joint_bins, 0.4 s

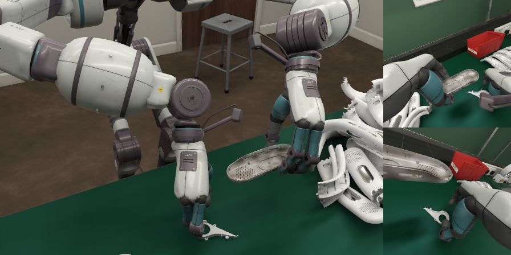R joints -45 143 68 103 54 -76 115, 837 -137 43, 9 12 -99, 80 -60 0, 31, tips 24 23 135, 24 94 137, 8 55 93. L joints 126 38 -86 97 67 -57 62, 869 17 182, 0 -31 -95, -99 14 -5, 47, tips 21 -23 153, 30 -92 155, 6 -89 155. Torso joints 287. Camera 1297 -396 655, -73 37 -58, 45 90 1

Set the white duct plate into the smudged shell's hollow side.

119 130 127 125 120 131 132 67 128 128 128 128 128 128 128 128 128 127 128 128 128 128 128 128 69 128 128 128 128 128 128 128 128 128 129
